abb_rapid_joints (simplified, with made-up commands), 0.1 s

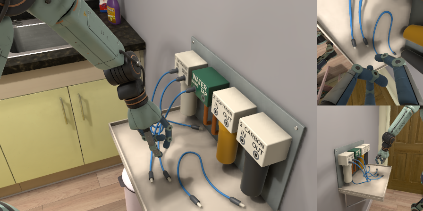R joints -28 19 119 -44 35 108, 426 138 963, 29 -24 -93, 67 -64 38, 31, tips 0 28 102, 19 11 146, -18 10 146. Torso joints 285. Camera 270 -487 1564, 20 79 -58, 97 -26 -2
MoveAbsJ [-28.5,18.6,119.3,-44.5,35.3,108.3], v10, fine, tool0;
g_MoveTo 31.0;
Set_thumb [0.0,28.2,102.4];
Set_index [18.6,10.7,146.4];
Set_middle [-18.3,10.1,146.4];
Set_torso [284.6];

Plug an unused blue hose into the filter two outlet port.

MoveAbsJ [-26.0,21.4,118.6,-44.4,36.8,114.7], v200, fine, tool0;
g_MoveTo 30.7;
Set_thumb [0.0,28.0,102.1];
Set_index [18.1,9.9,146.0];
Set_middle [-19.0,10.0,146.0];
